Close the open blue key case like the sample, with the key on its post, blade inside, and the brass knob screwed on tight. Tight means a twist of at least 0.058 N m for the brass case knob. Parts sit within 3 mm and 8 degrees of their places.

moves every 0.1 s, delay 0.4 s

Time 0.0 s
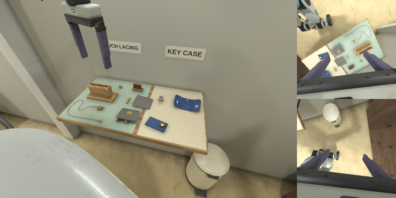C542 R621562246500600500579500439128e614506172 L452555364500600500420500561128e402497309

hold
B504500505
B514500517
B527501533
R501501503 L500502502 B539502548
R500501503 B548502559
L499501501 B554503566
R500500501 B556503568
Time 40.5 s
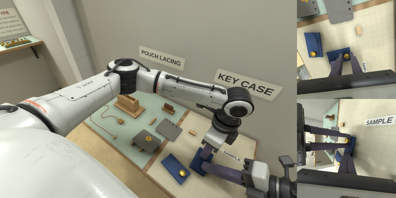C542 R549621298435555552543583466000e619556198 L555622309500600500561500579026e483550330

L500500500500445500500e501503499
L500500500500445500500
L500500500500445500500
L500501500500445500500
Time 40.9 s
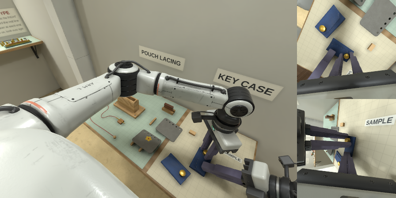C542 R549621298435555552543583466000e619556198 L555622310500600500483500599026e483552330

L501500500500445500500e500504499
L500501500500449500495
L500500500500469500500
hold
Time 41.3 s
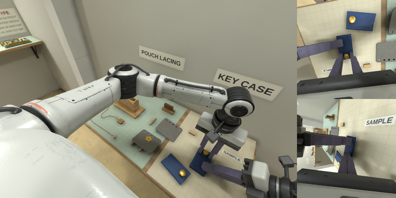C542 R549621298435555552543583466000e619556198 L555622310500600500416500554026e483554330

L501500501500500500500
L500500501500506500500
L500500500500525500495
L500500500500544500500
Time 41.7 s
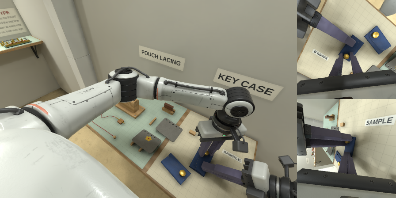C542 R549621298435555552543583466000e619556198 L555622309500600500401500489026e483556329

L500500500500553500500e500492502
L500501500500555500500
L500501500500556500495
L500500500500556500500
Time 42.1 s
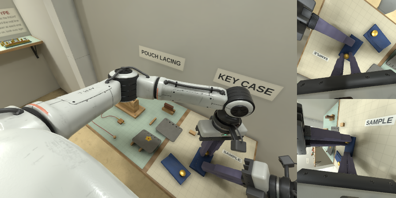C542 R549621298435555552543583466000e619556198 L555622310500600500400500505020e483556329

L500500500500555500500e501493501
L500500500500555500500
L500500500500555500500
L500501500500555500500
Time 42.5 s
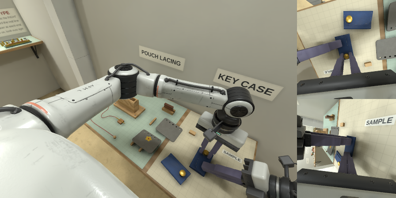C542 R549621298435555552543583466000e619556198 L555622310500600500435500576019e483553330

L500501500500555500500e501494501
L500500500500555500500
L500500500500555500500
L500501500500555500500
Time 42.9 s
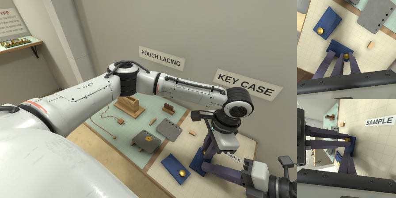C542 R549622298435555552543583466000e619557198 L555623310500600500512500599019e483551330

L500500500500555500500e503493500
L500500500500555500500
L501501500500556500500
L501501500500556500500
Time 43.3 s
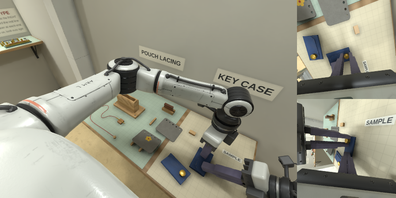C542 R549621298435555552543584466000e619557198 L555622310500600500581500559019e483549330

L500500500500555500500
L500500500500555500500e499495501
L500501500500555500500
L501500500500555500500
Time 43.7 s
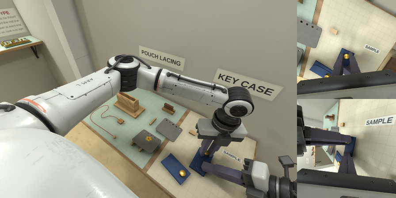C542 R549621298435555552543583466000e619557198 L555623310500600500598500480019e483547331

L501500500500555500500
L500500500500551500510e501496500
L500500500499532500507
L500500500499512500500
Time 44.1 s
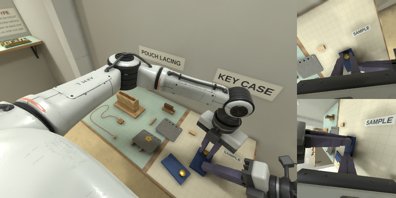C542 R549621298435555552543583466000e619556198 L555622310500600500551500414019e484546331

hold
hold
hold
hold
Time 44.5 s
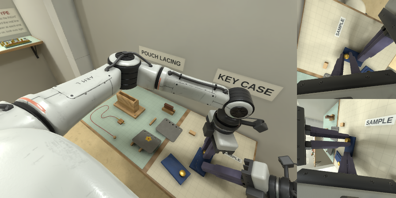C542 R549622298435555552543583466000e619557198 L555623309500600500485500401025e484545331

hold
L500501501500477500500
L500501501500454500500
L500500500500445500500e500501500
L501500500500444500500
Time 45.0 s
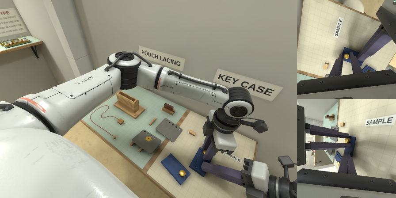C542 R549622298435555552543583466000e619557198 L555623309500600500484500401026e484545331

L501500500500444500500
L500501500500444500500
L500501500501445500500e500501500
L500500500500445500500
